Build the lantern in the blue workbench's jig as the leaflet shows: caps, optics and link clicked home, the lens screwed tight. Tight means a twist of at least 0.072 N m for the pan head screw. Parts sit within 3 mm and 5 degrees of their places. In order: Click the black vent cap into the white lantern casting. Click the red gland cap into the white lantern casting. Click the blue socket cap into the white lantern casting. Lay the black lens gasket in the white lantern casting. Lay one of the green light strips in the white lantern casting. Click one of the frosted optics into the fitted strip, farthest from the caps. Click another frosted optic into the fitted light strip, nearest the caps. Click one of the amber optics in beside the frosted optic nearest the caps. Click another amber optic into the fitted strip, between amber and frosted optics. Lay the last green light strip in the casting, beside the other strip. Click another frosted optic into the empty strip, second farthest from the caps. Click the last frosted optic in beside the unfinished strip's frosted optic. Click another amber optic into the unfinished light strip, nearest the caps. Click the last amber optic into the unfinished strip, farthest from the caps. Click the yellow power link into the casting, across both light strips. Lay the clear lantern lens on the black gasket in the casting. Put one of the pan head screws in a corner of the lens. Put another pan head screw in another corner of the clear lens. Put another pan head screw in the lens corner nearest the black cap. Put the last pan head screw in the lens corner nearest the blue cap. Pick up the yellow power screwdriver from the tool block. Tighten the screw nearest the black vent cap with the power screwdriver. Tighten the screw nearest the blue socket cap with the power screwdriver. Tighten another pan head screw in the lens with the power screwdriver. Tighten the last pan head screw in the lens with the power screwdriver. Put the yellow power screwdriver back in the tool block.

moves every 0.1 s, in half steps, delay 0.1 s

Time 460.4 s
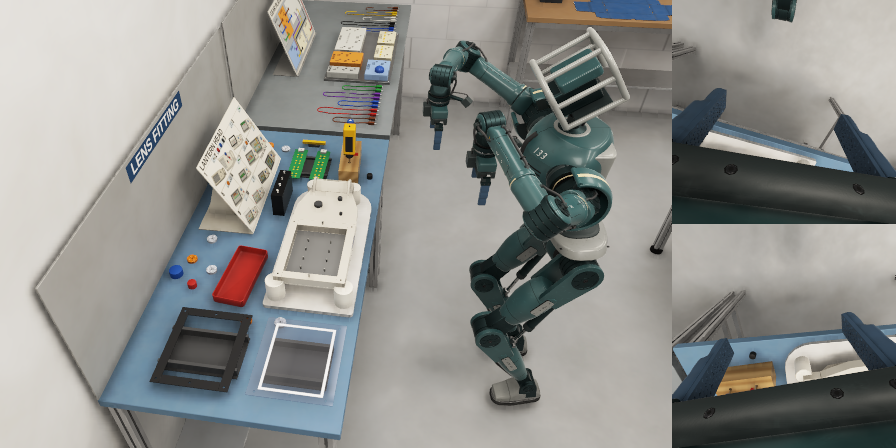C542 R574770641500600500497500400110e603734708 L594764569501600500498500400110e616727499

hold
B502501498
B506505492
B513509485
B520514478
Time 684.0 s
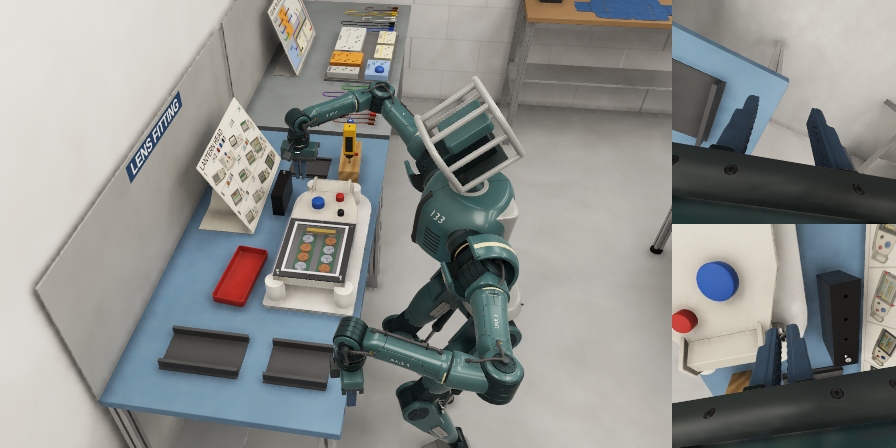C542 R468799629499600500401499513008e531749669 L503800432500600500508500400050e576755413

R572496423
R571498425e501488497
R571502425497502499500e498484494
R572506423
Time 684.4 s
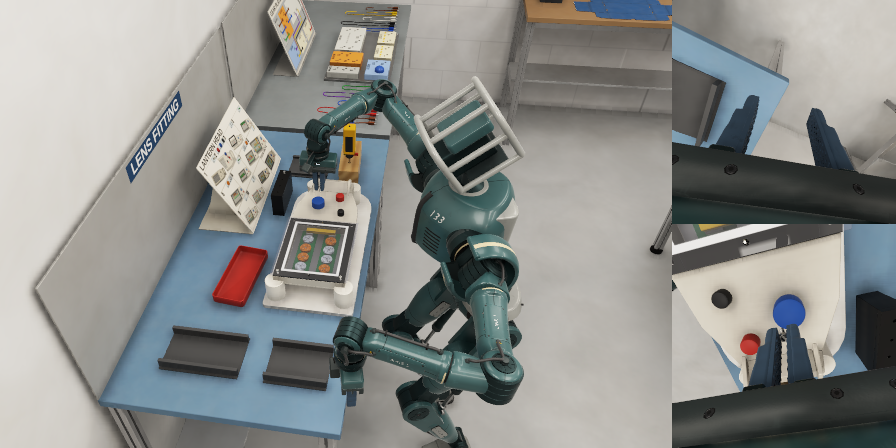C542 R484798612499600501401499514008e532748670 L503800432500600500508500400050e576755413

R572510423
R570514423
R566522429
R558530438e467478469
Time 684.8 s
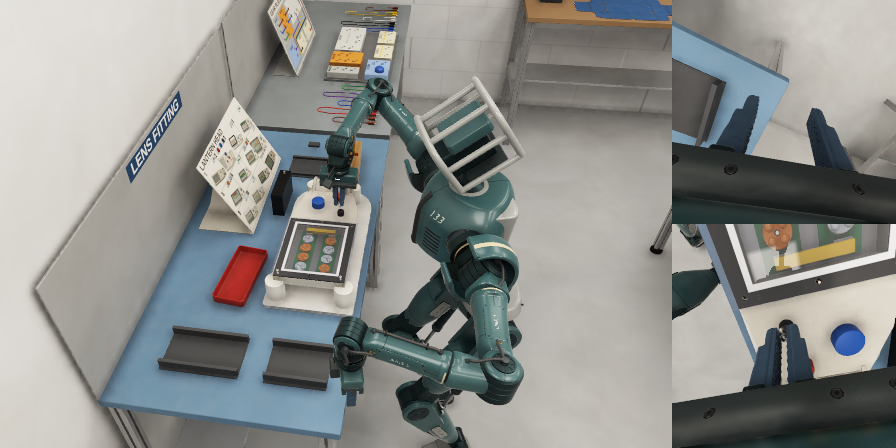C542 R499801596499600501401499515008e528744666 L503800432500600500508500400050e576755413

R536536459
R517536481
R504524494497502499500
hold
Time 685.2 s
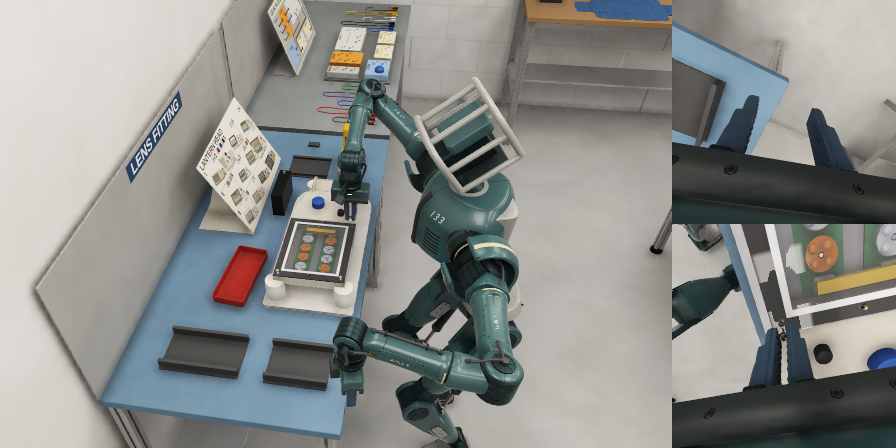C542 R506808589500600500401500515008e523742661 L503800432500600500508500400050e576755413

hold
hold
R501508502503500508500
R503512501503500514500
R504512501502500510500
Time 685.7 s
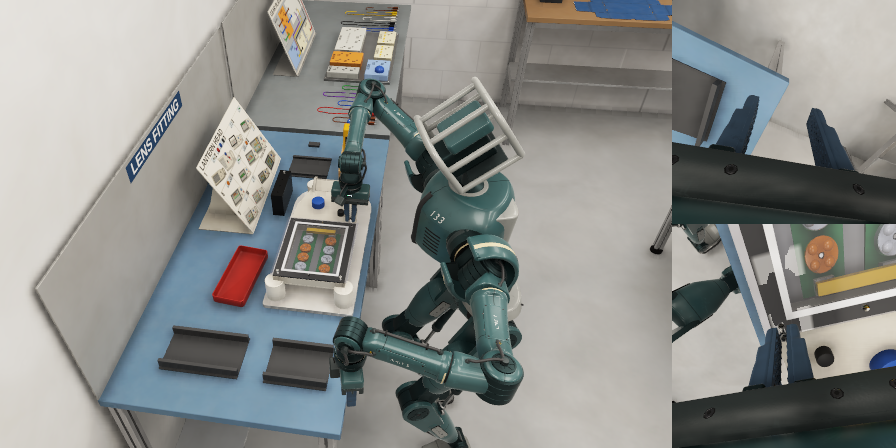C542 R506809589498600501401498516008e522742661 L503800432500600500508500400050e576755413

R503510501
R500510500
R500508500
R500504500
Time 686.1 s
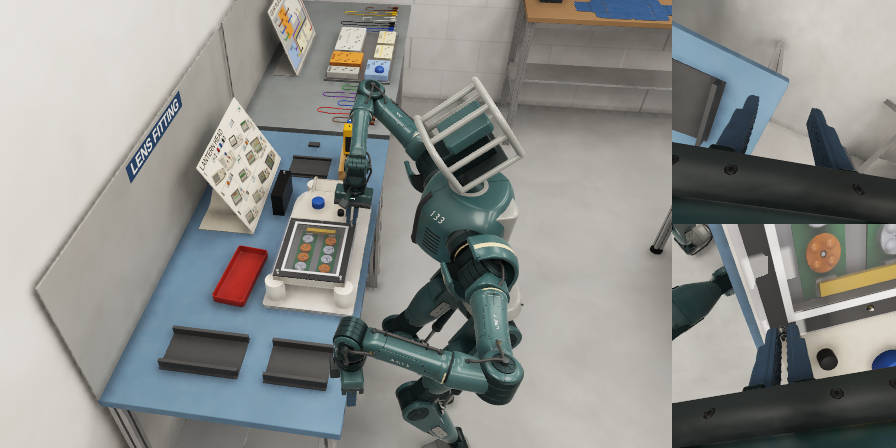C542 R507812589493600501401493516008e522743661 L503800432500600500508500400050e576755413

hold
hold
R500502500
R500506500
R500510500
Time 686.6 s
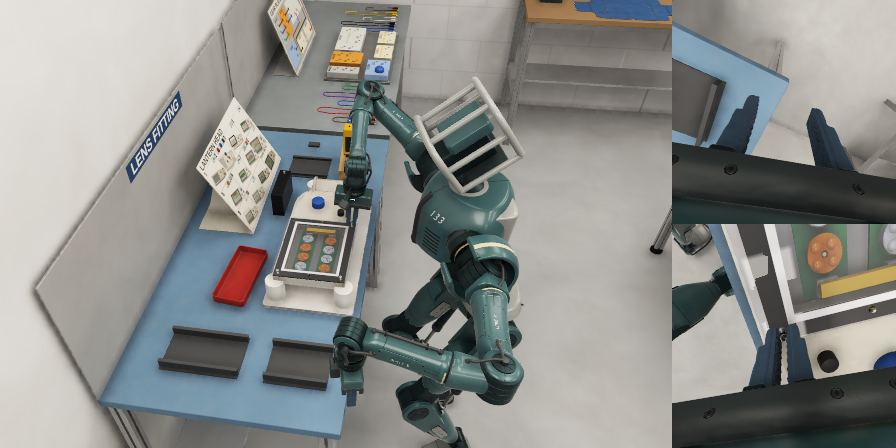C542 R507813589493600501401493516008e522743661 L503800432500600500508500400050e576755413

R500510500
R500506500
hold
hold
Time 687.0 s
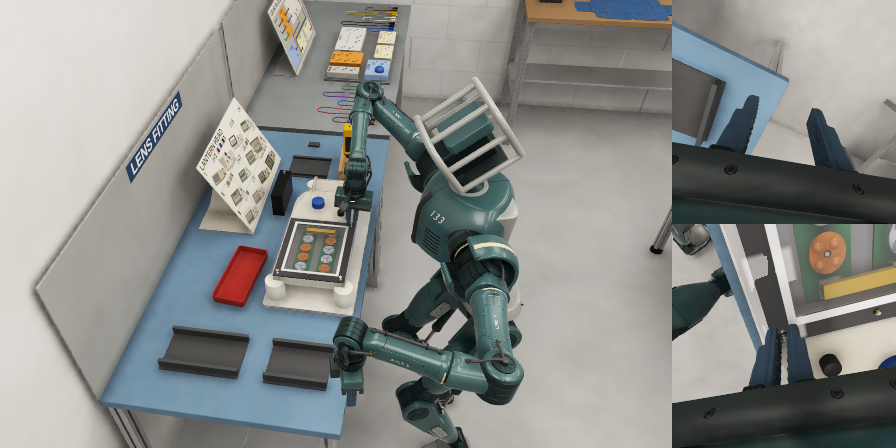C542 R507814589493600501401493516008e521744661 L503800432500600500508500400050e576755413

R498500501500500500514
R498500501500500500511
R500500500
hold
hold
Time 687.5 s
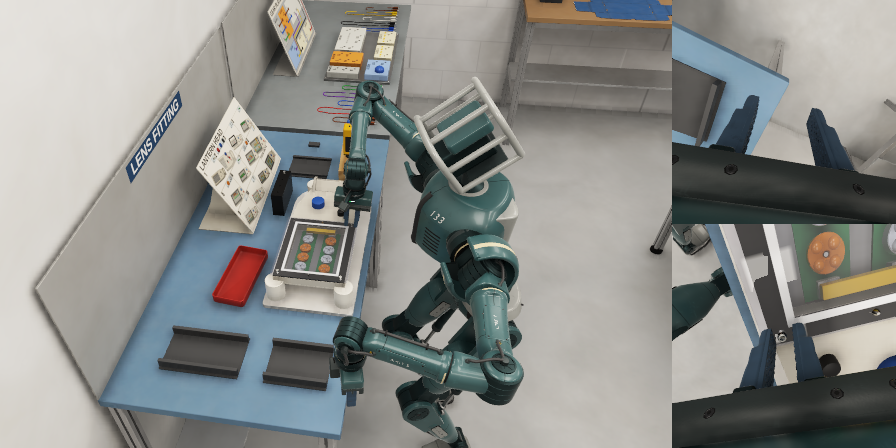C542 R507814589493600501401493516019e521744661 L503800432500600500508500400050e576755413

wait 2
R500484500
R495468504500500500505
R476460528
R456460554
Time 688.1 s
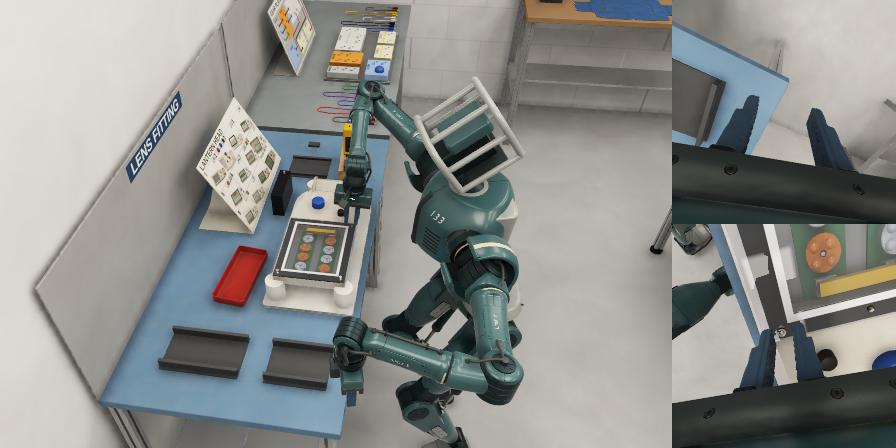C542 R506811589493600501401493516021e522743662 L503800432500600500508500400050e576755413

R445470571501498497500e547516536
R437480578
R432486582501500497500
R432490582501500497500
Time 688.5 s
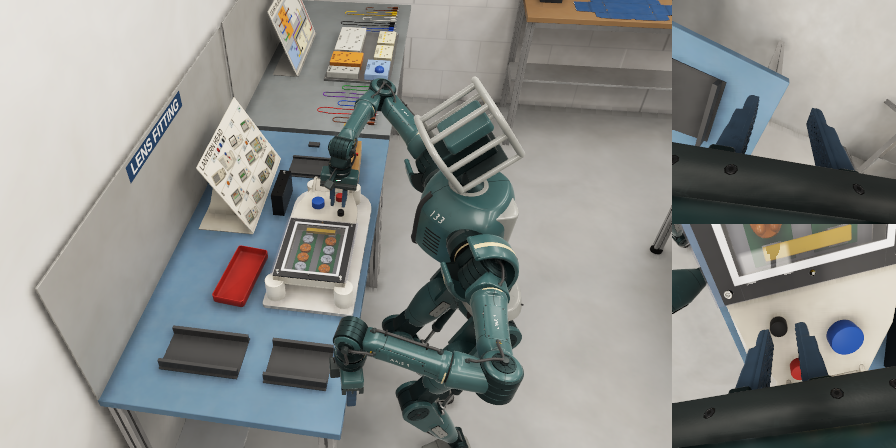C542 R495804604495600501401494515024e533747670 L503800432500600500508500400050e576755413

R432494582501498497500
R433496584
R434496582500500500500
R432498582501500497500e495498498
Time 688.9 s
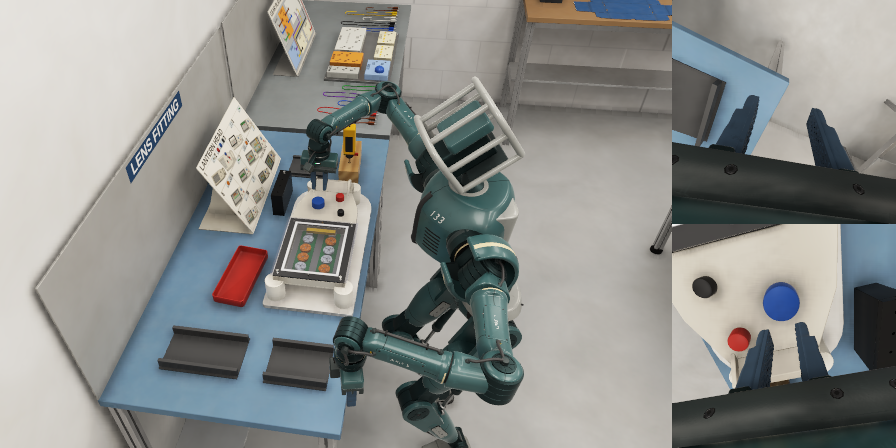C542 R480802622497600500401497514024e536751673 L503800432500600500508500400050e576755413

R430502583501498497500e484492491
R430504583e481488488
R434508582502498499500e473492484
R431510580
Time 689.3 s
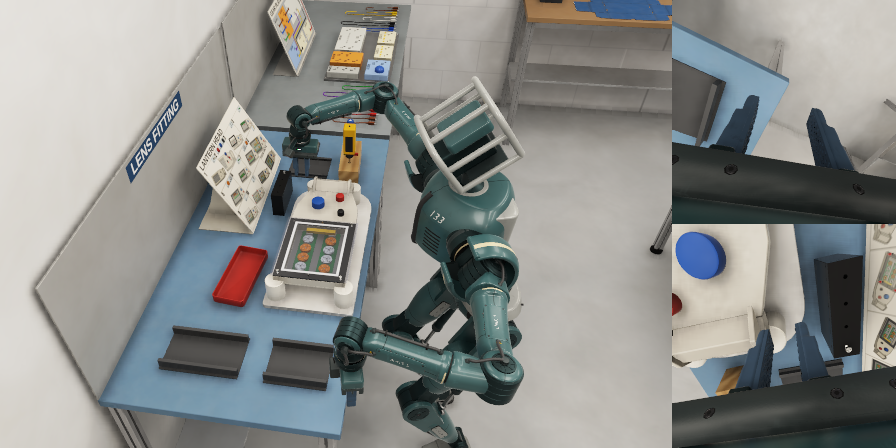C542 R465802640499600500401499513024e534750671 L503800432500600500508500400050e576755413

R435518577502500499500
R442526568501500497500
R461536544
R481538518
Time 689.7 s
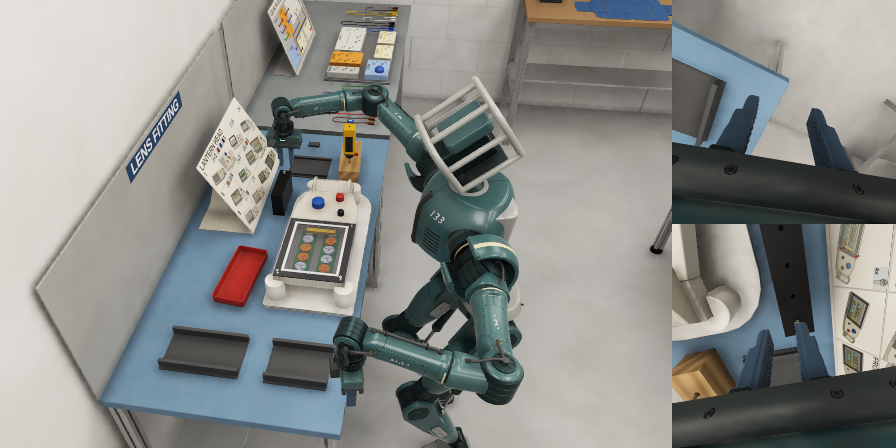C542 R451806657501600499401501513024e525750666 L503800432500600500508500400050e576755413

R493524505
R498508501
hold
hold
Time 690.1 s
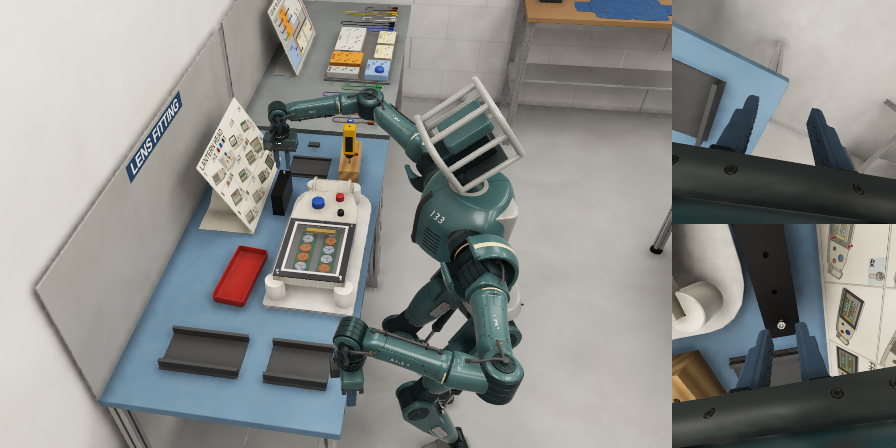C542 R448811660501600500401501513024e523752665 L503800432500600500508500400050e576755413

hold
R499512498500502500500
R499522498500506500500
R497528499
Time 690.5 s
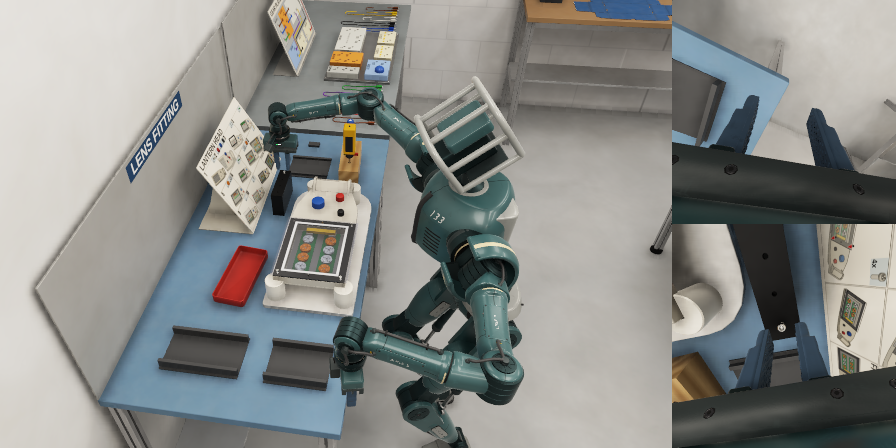C542 R448813660501600500401501514024e523752665 L503800432500600500508500400050e576755413

R498528501
R500516500
hold
R500500500
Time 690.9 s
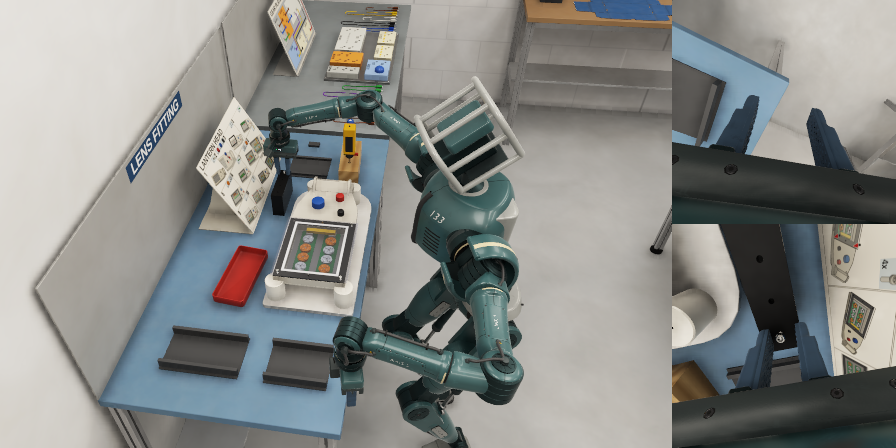C542 R448817660501600500401501515024e522754665 L503800432500600500508500400050e576755413

R500500500501500502476
hold
hold
hold
hold
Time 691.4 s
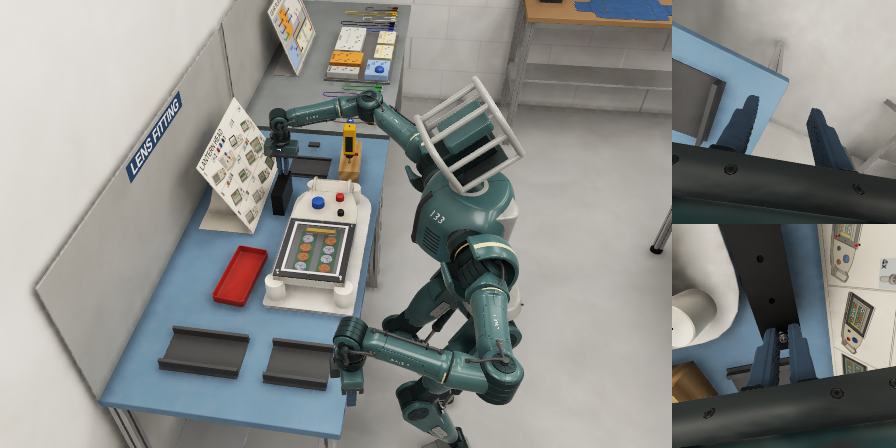C542 R448817660500600500401500515009e523754665 L503800432500600500508500400050e576755413

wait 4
R500498500
R500482500
R500464494
R508462463
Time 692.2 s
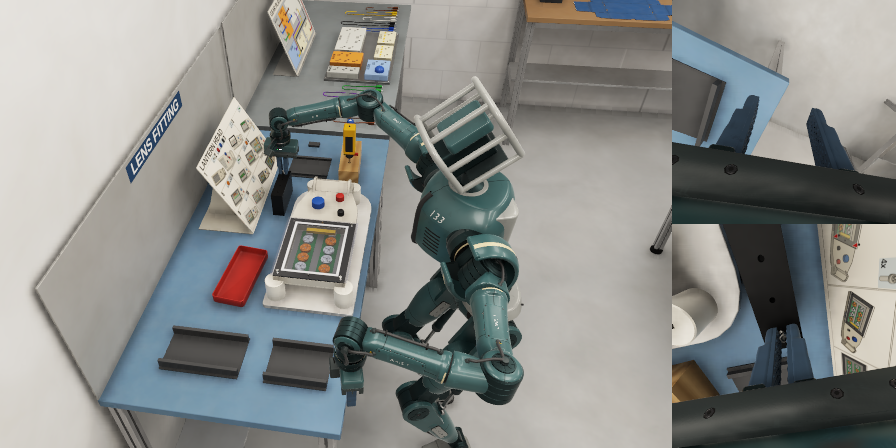C542 R448816660500600500401500515008e523753665 L503800432500600500508500400050e576755413

R513466429e503476497
R517474413
R518480404
R517486402497500499500
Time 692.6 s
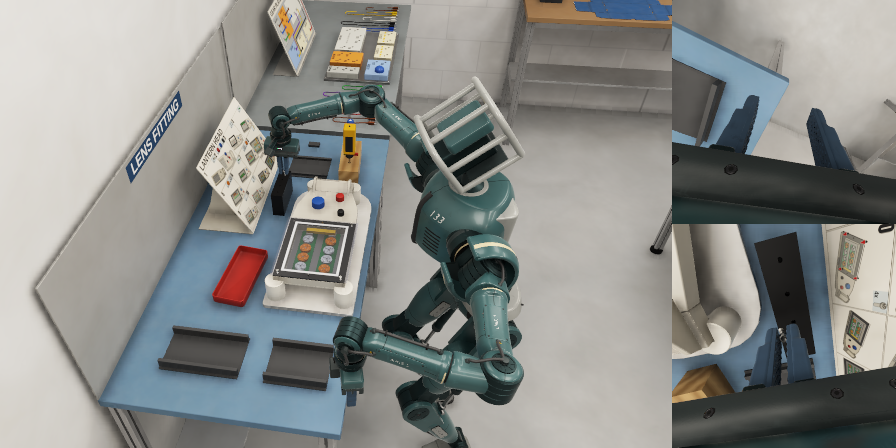C542 R451808647499600501401499515008e524749665 L503800432500600500508500400050e576755413

R517488402
R520490403
R520492403e478480476
R517494402
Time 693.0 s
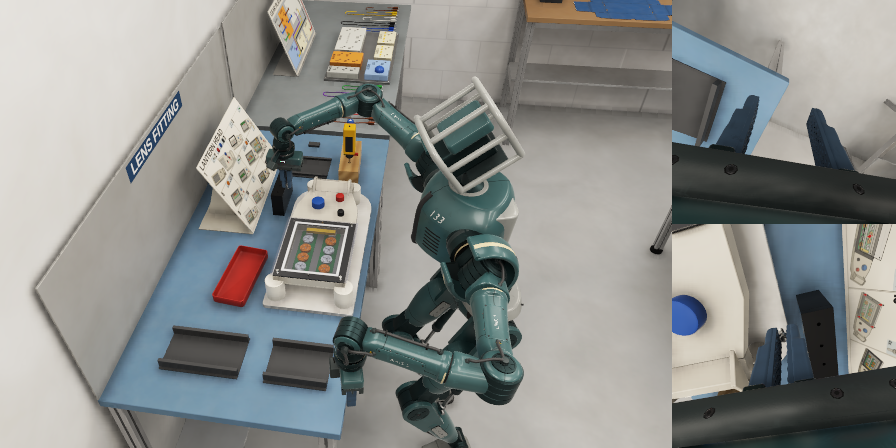C542 R455805625500600500401500515008e521747662 L503800432500600500508500400050e576755413

R518496404
R516502411
R514508422
R511518447
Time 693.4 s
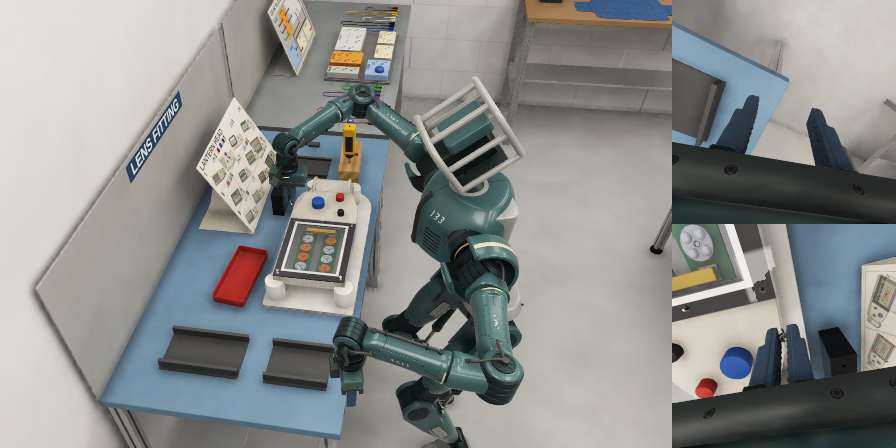C542 R459805604500600501401500515008e514743654 L503800432500600500508500400050e576755413

R504528477
R501520496
R500506500
R500500500
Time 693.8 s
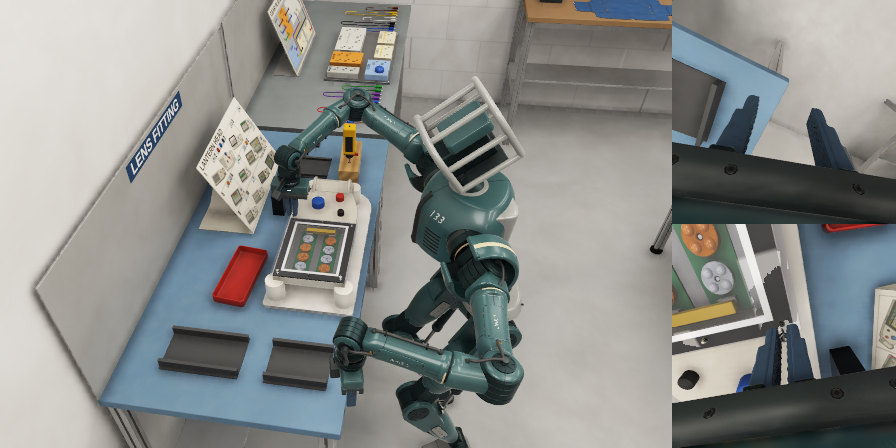C542 R461809597500600500401500515008e511744651 L503800432500600500508500400050e576755413

hold
hold
R499506498502500512500e508492505
R501510496502500523500
R501508497
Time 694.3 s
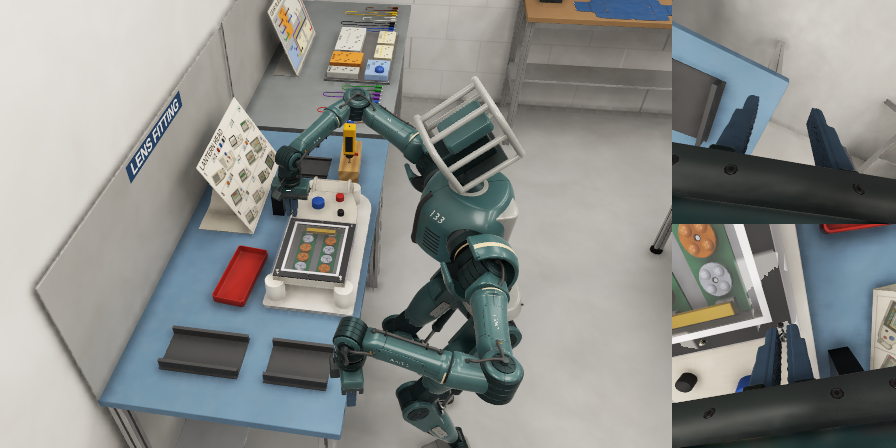C542 R460810596497600501401496515008e512743652 L503800432500600500508500400050e576755413

R500508500499500504500
R500510500
R502508499
hold
